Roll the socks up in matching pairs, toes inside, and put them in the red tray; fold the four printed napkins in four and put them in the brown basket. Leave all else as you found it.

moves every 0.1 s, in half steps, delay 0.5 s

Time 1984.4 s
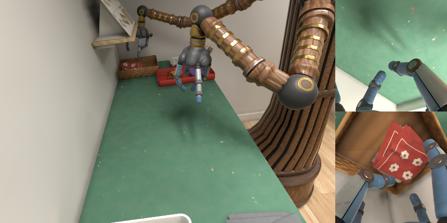C531 R430620683474597497404474491056t500504666i597500686m500580678r387500677e549577668 L513605467482598498598518509016t500506676i639500661m500470679r360500660e590586405

R499506490496500502500t500501497i495500500
R499506492i494500500
R499508492498500500500i494500500
R499508490498500500500t500501499i494500500
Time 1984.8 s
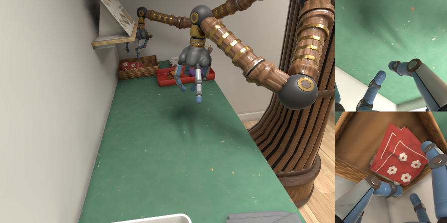C531 R430623681474597495404474492041t500519655i592500686m500580678r387500677e548578666 L513605467482598498598518509016t500506676i639500661m500470679r360500660e590586405

R499506490496500500500t500502496i494500500
R499506490t500501497i494500500
R499508492498500500500t500501497i494500499
R499508492496500500500t500500498i495500499
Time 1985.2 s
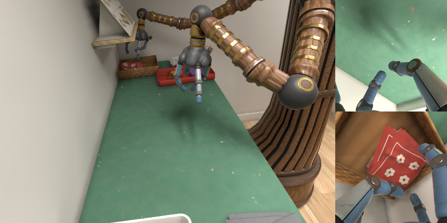C531 R429624679474596493404473492040t500520652i585500687m500580678r387500677e548578666 L513605467482598498598518509016t500506676i639500661m500470679r360500660e590586405

R499506492i495500499
R500502494i494500499
Ri494500499
Rt500500501i494500499
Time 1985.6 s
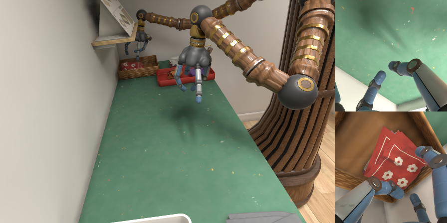C531 R428627677474596491404473493038t500522649i578500686m500580678r387500677e547579664 L513605467482598498598518509016t500506676i639500661m500470679r360500660e590586405

R504498500i495500498
R504500500t500500502i495500498
R504510500i495500498
R502522500t500499502i495500498
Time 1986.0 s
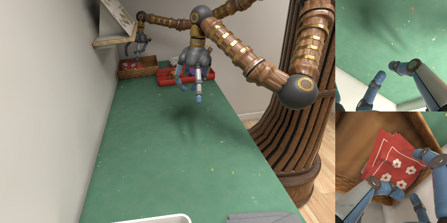C531 R427628676474596489404473493038t500522647i571500685m500580678r387500677e547579664 L513605467482598498598518509016t500506676i639500661m500470679r360500660e590586405

R502528500i495500498
R502526500t500500497i495500498
R502526498i495500498
R502526498t500501497
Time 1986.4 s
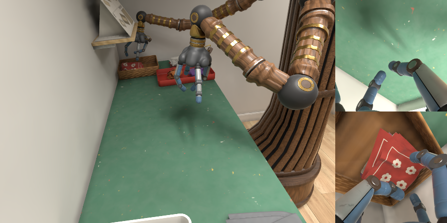C531 R427628676474596489404473493038t500522649i564500683m500580678r387500677e547579664 L513605467482598498598518509016t500506676i639500661m500470679r360500660e590586405

R504526500i498500499
R504524502
R502514504
R501502508t500500501
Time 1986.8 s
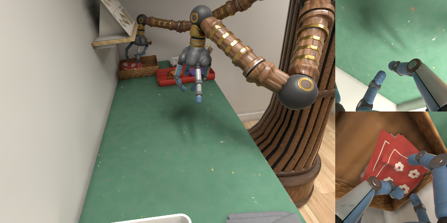C531 R427635676474596489404473493039t500521648i558500680m500580678r387500677e547581663 L513605467482598498598518509016t500506676i639500661m500470679r360500660e590586405

R503498510
R503496510t500499502
R501496510
R501496512t500499502
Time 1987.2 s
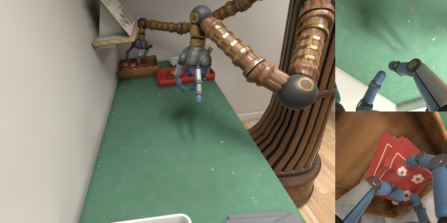C531 R427641676474596489404473493038t500522646i555500679m500580678r387500677e548582662 L513605467482598498598518509016t500506676i639500661m500470679r360500660e590586405

R501498512t500500502
R501496514t500500501
R501498514t500501497r497501499
R501498516r492502497
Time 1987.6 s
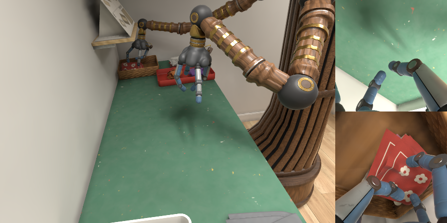C531 R427641679474596489404473493038t500522648i555500679m500580678r387500677e547581662 L513605467482598498598518509016t500506676i639500661m500470679r360500660e591586405

R501498516r488502496
R503498518t500500499r486502494
R503496518r484501492
R501496516r488499493
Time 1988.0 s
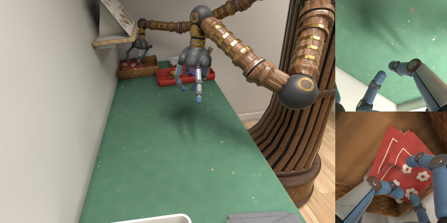C531 R427641681474596489404473493039t500521650i555500679m500580678r392499679e546579663 L513605467482598498598518509016t500506676i639500661m500470679r360500660e591586405

R501496514t500500501r493498496
R503496512r501497500
R503498508t500500502r504497502
Rt500499502
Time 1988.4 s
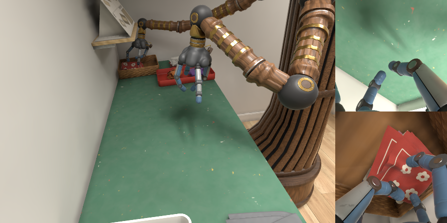C531 R426641684474596489404473493038t500522646i555500679m500580678r385501677e546577663 L513605467482598498598518509016t500506676i639500661m500470679r360500660e591586405

Rt500499502
Rt500499502r501499500
R504496498t500500501
Rt500501497
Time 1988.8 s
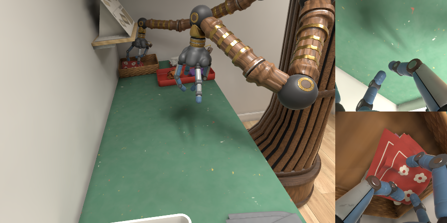C531 R426641687474596489404473493038t500522647i555500679m500580678r382500675e545575664 L513605467482598498598518509016t500506676i639500661m500470679r360500660e590586405

R502492496
R499484492
R497478488t500500499
R495476488
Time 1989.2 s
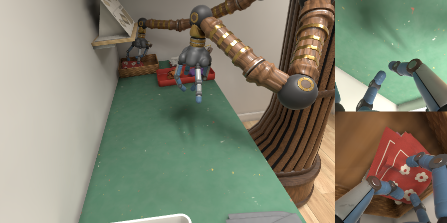C531 R426641688474596489404473493039t500521650i555500679m500580678r384497676e545575664 L513605467482598498598518509016t500506676i639500661m500470679r360500660e590586405

R497482490
R502490494t500500501
hold
Rt500500501
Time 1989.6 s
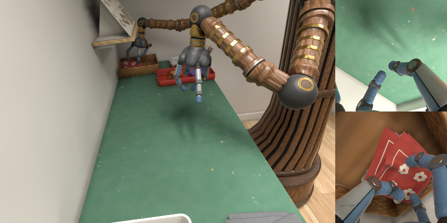C531 R425639687474596489404473493038t500522647i555500679m500580678r384497676e544574663 L513605467482598498598518509016t500506676i639500661m500470679r360500660e590586405

Rt500499502
Rt500499502i490500500m500495500r509502503
Rt500499503r518503506
Rt500500501r518503506
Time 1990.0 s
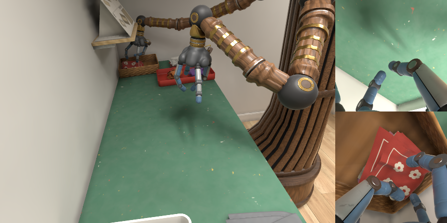C531 R424637685474596489404473493038t500522647i555500679m500580678r384497676e544573663 L513605467482598498598518509016t500506676i639500661m500470679r360500660e590586405

Rt500501497r518501505
Rt500501497r518500504
Rt500500497r518500503
Rt500500499r518500502
Rr518500501
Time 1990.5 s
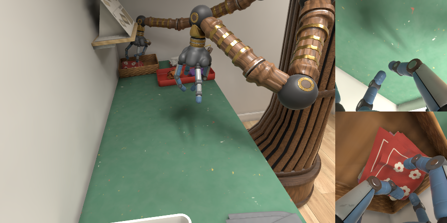C531 R424637685474596489404473493035t500521650i546500679m500575678r399500681e544573663 L513605467482598498598518509016t500506676i639500661m500470679r360500660e590586405

Rr518500500
Rr518500499
Rt500500501r516500498
Rt500500502r512500498
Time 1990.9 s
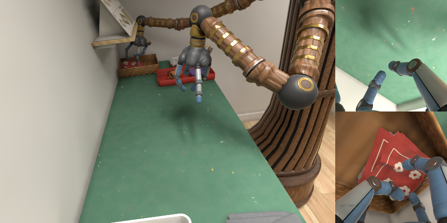C531 R424637685474596489404473493034t500522646i545500679m500575678r420500685e544573663 L513605467482598498598518509016t500506676i639500661m500470679r360500660e590586405

Rt500499502r509500497
R502500500t500499502r507500497
R498502500504500500500t500499502r506500497
R494504500506500500500t500500501r505500498
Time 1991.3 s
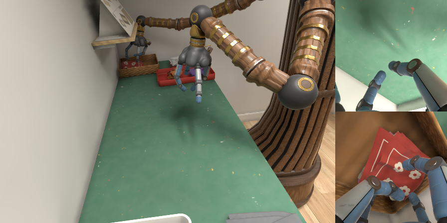C531 R424637685474596489404473493033t500522647i545500679m500575678r442500684e544573663 L513605467482598498598518509016t500506676i639500661m500470679r360500660e590586405

R494506498506500500500t500501497
R494508500506500502500
R494506502506500502500
R496506502506500500500t500500499
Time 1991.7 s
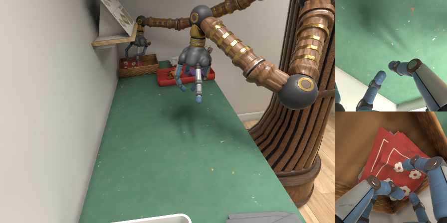C531 R424637686474596490404473493035t500521650i545500679m500575678r452500680e543573663 L513605467482598498598518509016t500506676i639500661m500470679r360500660e590586405

R494504500506500500500
R496502498506500500500
hold
Rt500500501
